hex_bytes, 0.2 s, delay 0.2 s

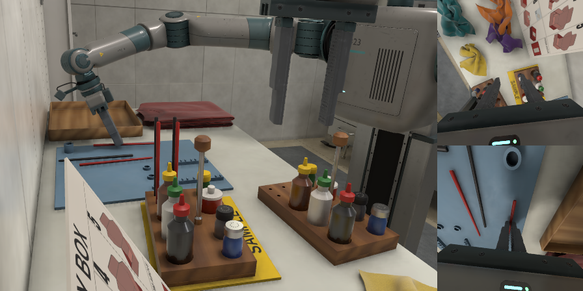R -282 397 1097, 38 92 12, -30 0 95, 6. L 117 120 478, 0 100 -1, -99 0 -15, 57. Base. Camera 429, 2 34 94, 100 -7 0

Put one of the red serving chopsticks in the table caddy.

68F6BB7748F593EAC7FF88008008008008008008E0800800800
